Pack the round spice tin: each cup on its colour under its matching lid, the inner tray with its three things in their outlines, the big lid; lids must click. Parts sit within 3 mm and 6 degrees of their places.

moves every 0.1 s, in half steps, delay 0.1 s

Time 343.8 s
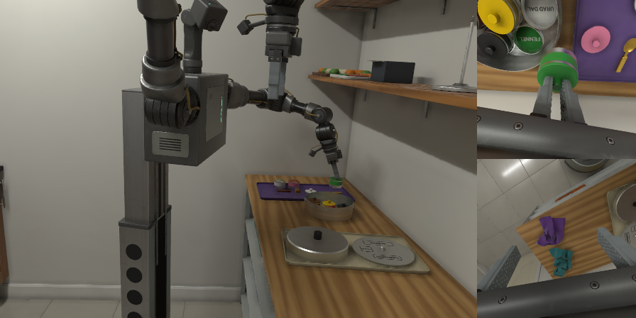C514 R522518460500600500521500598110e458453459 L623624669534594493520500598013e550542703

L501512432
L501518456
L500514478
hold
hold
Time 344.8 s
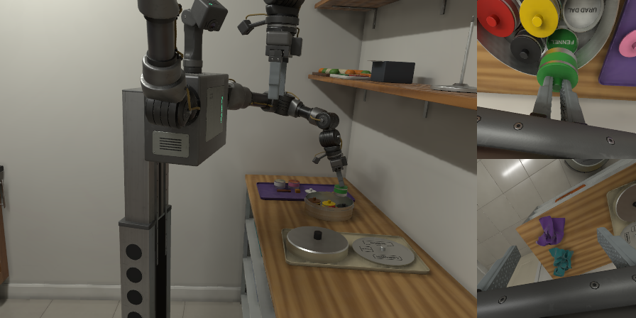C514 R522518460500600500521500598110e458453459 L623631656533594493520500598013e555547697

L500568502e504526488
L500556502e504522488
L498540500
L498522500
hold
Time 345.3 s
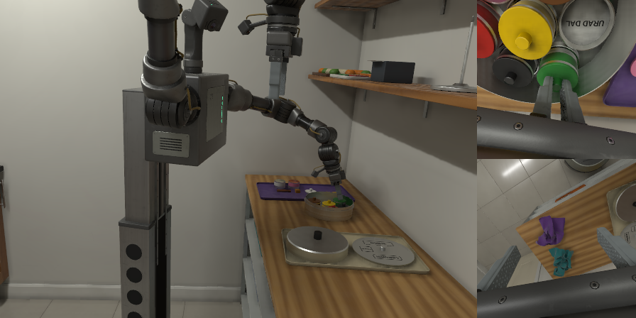C514 R522518461500600500521500598110e458453459 L623645656533594493520500598013e555553695

L500502500
hold
hold
L500502500502500500518
hold
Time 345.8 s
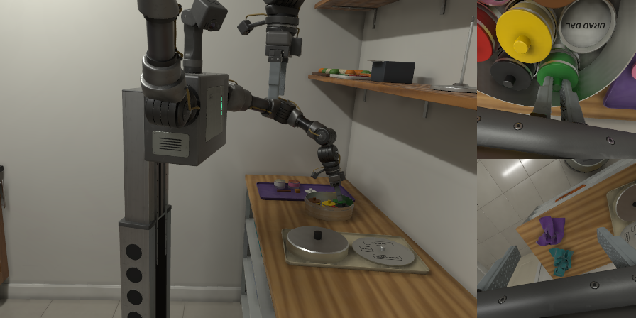C514 R522518460500600500521500598110e458453459 L623645656534594493520500598013e555553695

hold
hold
hold
hold
L500488500500500502500
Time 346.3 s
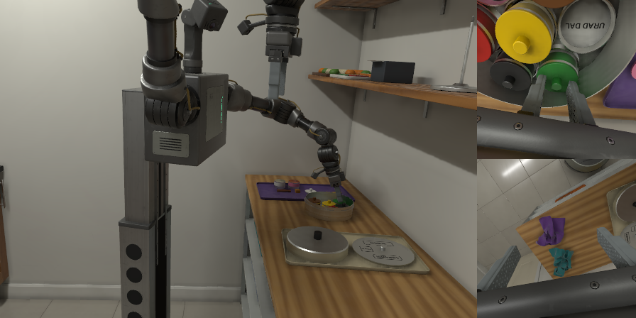C514 R522518461500600500521500598110e458453459 L623645656534594494520500598031e556553694

L498462502
L489450524500500506500
L475458563502500512500
L460478593504500518500
L456490607504500518500
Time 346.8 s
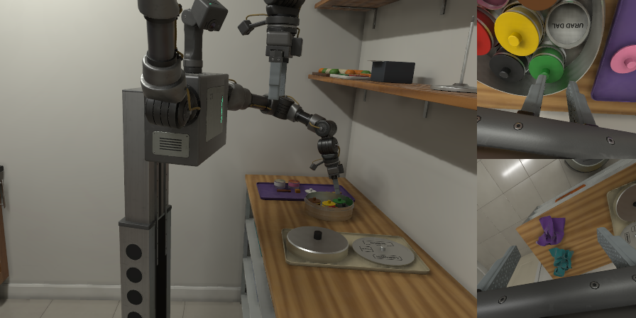C514 R522518460500600500521500598110e458453459 L619637666527596495520500598031e552547700

L454500609504500520500
L456500609504500520500
L456500607504500520500
L456500605504500518500e484486520
L456506605506500518500e490488512
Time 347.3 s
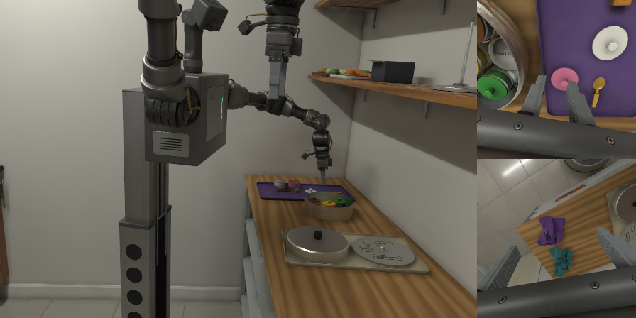C514 R522518460500600500521500598110e458453459 L608637693511599497520500598031e546544707

L456518603506500520500
L464540583504500516500
L481566546502500510500
L494574516
L500564500
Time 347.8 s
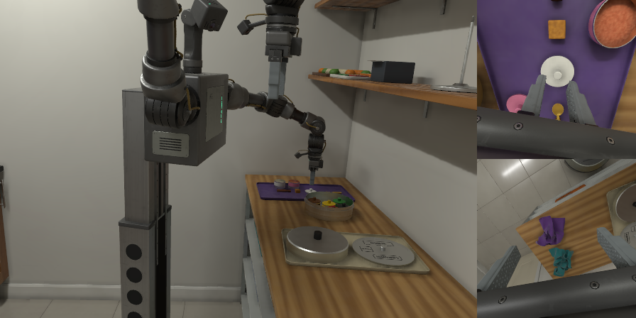C514 R522518461500600500521500598110e458453459 L601648709500600499520501598031e548549705

L500540500
hold
L500504500
hold
hold
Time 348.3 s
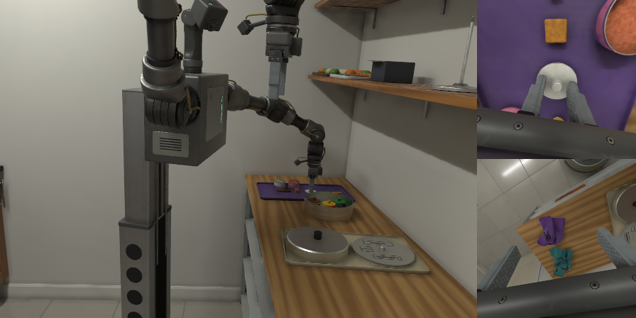C514 R522518461500600500521500598110e458453459 L601653709500600500520500598031e549552703

L500500498500500500469
hold
hold
hold
hold
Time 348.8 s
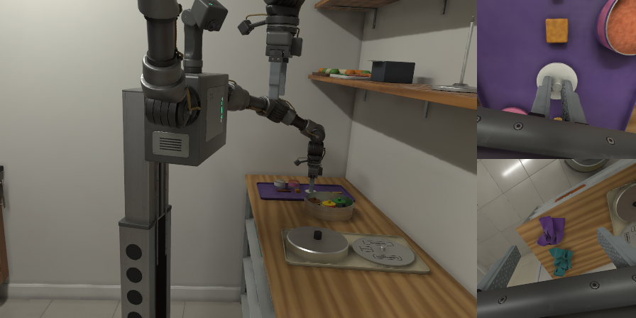C514 R522518460500600500521500598110e458453459 L601653709500600500520500598013e548552703

hold
L500494500
L498474502
L490448504
L468430513
L443424525
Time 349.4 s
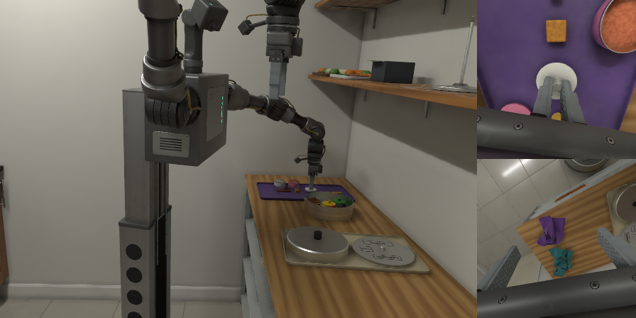C514 R522518460500600500521500598110e458453459 L600647710500600500520500598013e544547708

L421438536
L407456540
L399474544
L397486544
L403496542
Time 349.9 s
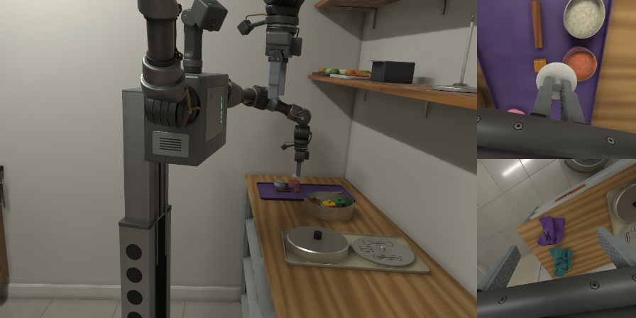C514 R522518461500600500521500598110e458453459 L579635719500600500520500598013e522539724

L417506534
L443516525
L466526515
L484520508
hold
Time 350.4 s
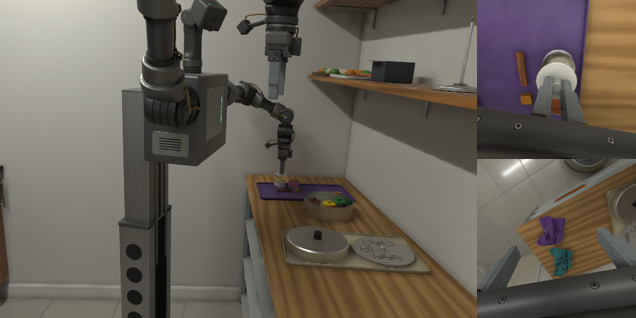C514 R522518461500600500521500598110e458453459 L563638726500600500520500598013e511537728

hold
hold
hold
L500516500
L502532500
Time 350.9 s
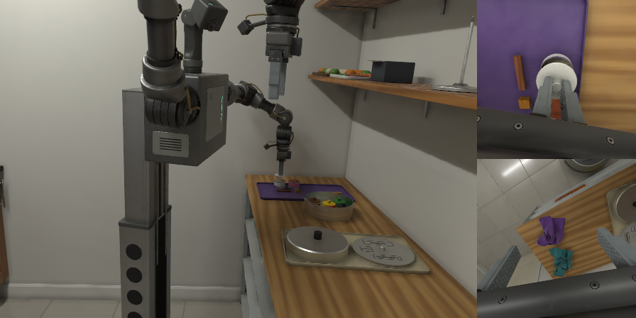C514 R522518460500600500521500598110e458453459 L563638726500600500520500598013e511537728

L500538500
L500532500
L500534500
L500536498
L500534500
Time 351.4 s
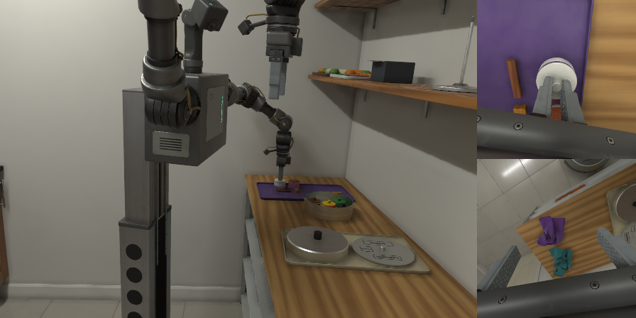C514 R522518460500600500521500598110e458453459 L563645726500600500520500598013e514540727

L500534500
L500532500498500502500
hold
hold
L500502500
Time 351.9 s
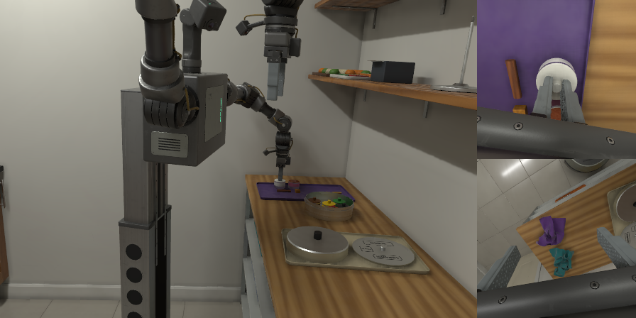C514 R521518459500600500521500598110e458453459 L563646726501600501519499598013e514540727

L500470498
L508430492
L514398478
L531404449
L550428421
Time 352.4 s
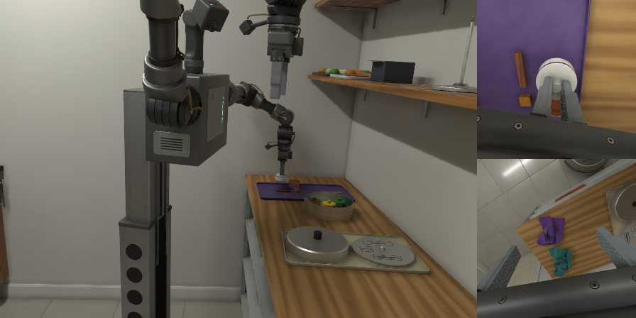C514 R522518461500600500521500598110e458453459 L565633723500600500519500598013e511536728

Re500502498 L568462405e571502474
L576482402e587504464
L576492404e591504458
L570498400e587506452
L568498397e587502446
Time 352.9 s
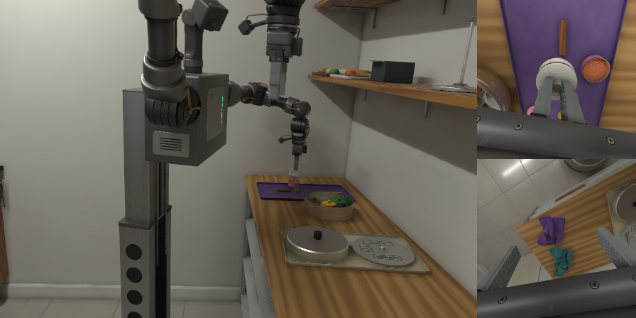C514 R523518461500600500521500598110e458453459 L582625700500600500520500598013e531537719

L568496397e591490438
L572498398e594476428
L574500402e588474422
L568502407
L560504417
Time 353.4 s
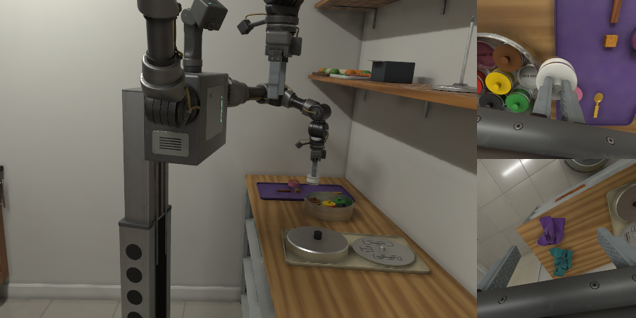C514 R522518460500600500521500598110e458453459 L599625675500600500520500598013e552534702

L543512437
L527520459
L512518480
hold
hold
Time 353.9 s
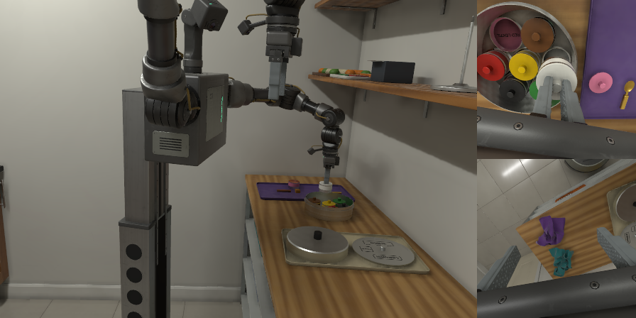C514 R522518460500600500521500598110e458453459 L608628664500600500519500598013e560536692

hold
hold
L500504500
L500528500
L502554502
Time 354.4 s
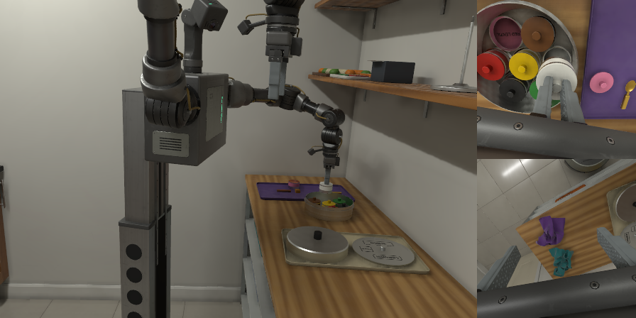C514 R522518460500600500521500598110e458453459 L608629664500600500520500598013e560537692

L500570502
L500568502
L500556500
L500540500
L498520500e504506494
